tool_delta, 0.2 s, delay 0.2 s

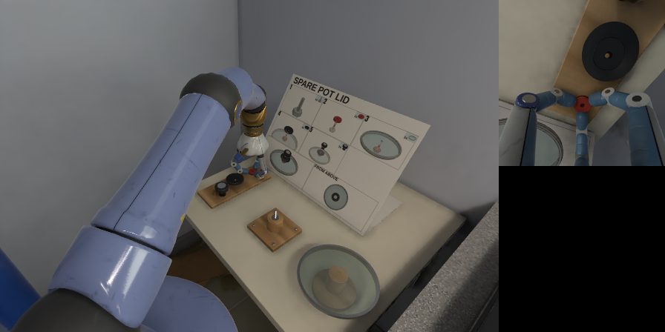R 8 569 717, 0 100 0, -57 0 82, 23, tips 0 -20 131, 17 9 132, -17 9 132. Base. Camera 1398, 0 60 80, 100 0 0

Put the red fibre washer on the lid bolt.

R500500493500500500484t500500500i498499499m502499499 B500500500
